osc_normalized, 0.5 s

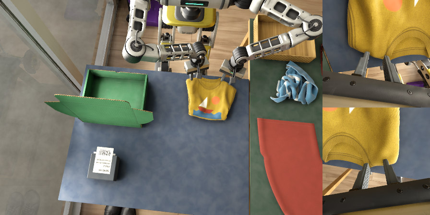R 312 50 33, 16 6 -99, 35 -94 0, 32. L 321 210 33, 15 -5 -99, -39 -92 -1, 32. Base. Camera 855 -78 1220, -29 -3 -96, -8 100 0

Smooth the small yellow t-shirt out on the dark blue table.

[0.006, -0.002, -0.073, 0.000, 0.000, 0.000, 0.43, 0.001, 0.001, -0.070, 0.000, 0.000, 0.000, 0.42, 0.000, 0.000, 0.000]
